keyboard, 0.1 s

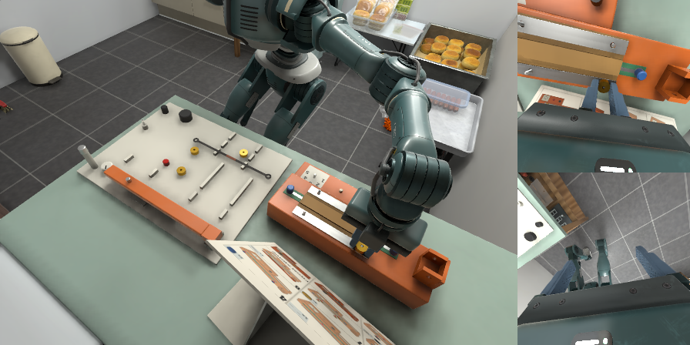R -372 294 911, 0 100 0, -64 0 77, 110. L 207 478 206, 1 100 1, 80 0 -61, 20. Base. Camera 561, 2 79 62, 100 -2 0

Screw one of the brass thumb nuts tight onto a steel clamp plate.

L> e10 x20
